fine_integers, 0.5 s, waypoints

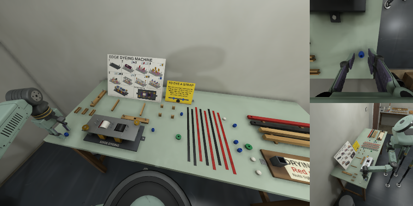R 614 424 39, 0 0 -100, -94 34 0, 37. Base. Camera 237 -12 554, 71 -11 -70, -15 -99 0
61437,42375,3857,18028,-25705,-42,3699,0,0,0

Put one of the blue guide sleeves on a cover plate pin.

61437,42375,2457,18028,-25712,-51,3698,-6,27,1
